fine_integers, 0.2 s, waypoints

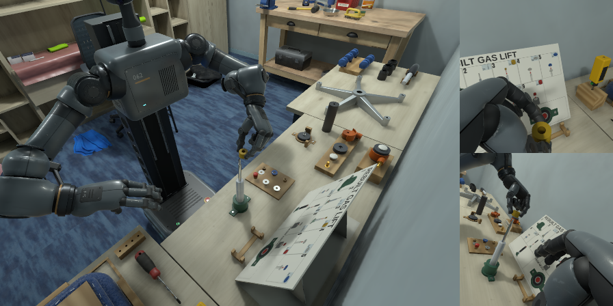R 507 -318 1041, 5 42 -91, 58 73 36, 96, tips 17 -13 122, 29 106 123, 6 107 125, -18 107 121. L 583 -6 1049, -6 -58 -81, -100 7 2, 10, tips 17 -28 123, 25 -65 125, 6 -44 67, -13 -41 59. Base. Camera 925 -381 1525, -53 49 -69, 70 71 -4
50704,-31834,104136,-9168,-28431,-6426,9600,1685,-1271,12193,2906,10597,12349,560,10701,12461,-1797,10681,12108,58336,-591,104903,17855,-19090,5606,1035,1664,-2763,12328,2513,-6497,12504,560,-4397,6739,-1337,-4141,5930,0,0,0

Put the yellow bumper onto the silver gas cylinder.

50738,-31777,104136,-9234,-28403,-6387,9600,1682,-1267,12194,2905,10594,12350,560,10698,12462,-1797,10676,12109,57797,-1742,102042,17826,-18954,5500,0,1752,-3357,12240,2518,-6068,12363,560,-4398,6729,-1324,-4145,5921,0,0,-2
